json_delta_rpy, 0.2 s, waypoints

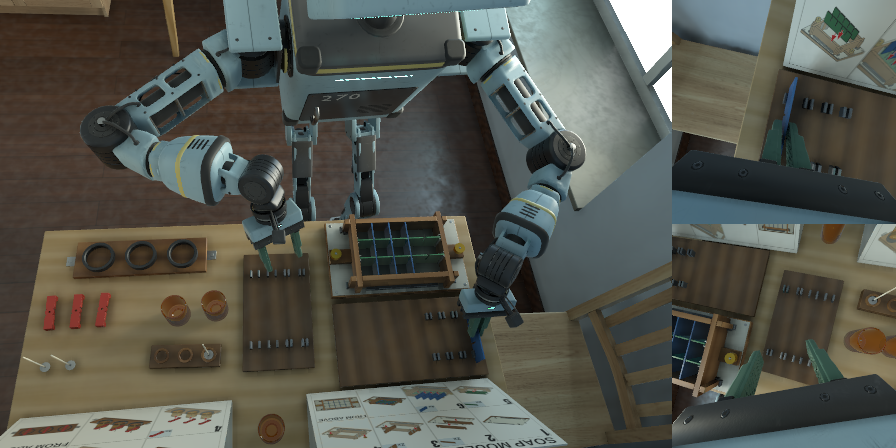R 462 -235 961, 40 15 -91, 35 -94 0, 60. L 657 190 848, 41 -3 -91, -8 -100 0, 8. Base. Camera 861 -299 1914, -43 18 -88, 18 98 11

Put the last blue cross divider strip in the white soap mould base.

{"right": {"position": {"x": 0.0, "y": -0.1, "z": -0.1}}, "left": {"position": {"x": 0.0, "y": 0.3, "z": 0.3}, "rotation": {"roll": 0.0, "pitch": 0.0, "yaw": 0.1}, "grip": 0.00}, "base": {"forward": 0.0, "left": -0.1, "turn_left": 0.0}}
